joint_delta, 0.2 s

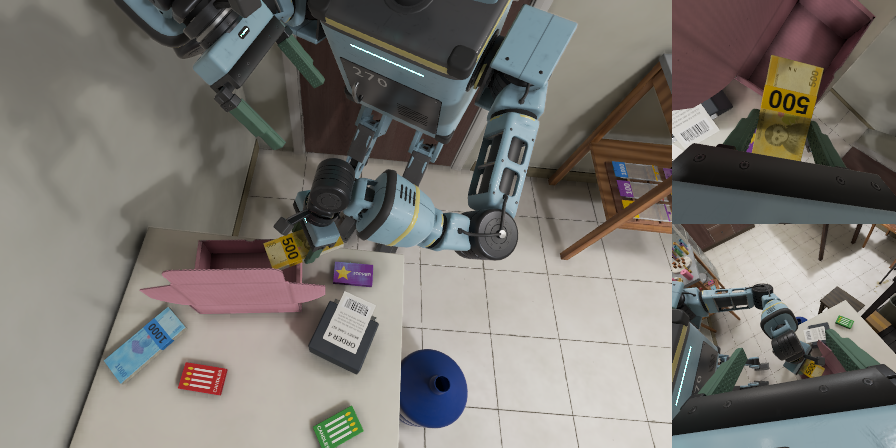R joints 128 12 -47 68 -69 98 -26, 493 13 527, -8 70 -71, 99 13 1, 110. L joints 94 19 -64 100 -118 96 34, 527 26 157, 24 -19 -95, -59 -81 1, 66. Torso joints 424. Base. Camera 784 242 921, -39 -21 -90, -52 86 2

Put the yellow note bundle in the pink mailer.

R500500500501500500500500 L520422481375481458446497 B500500500
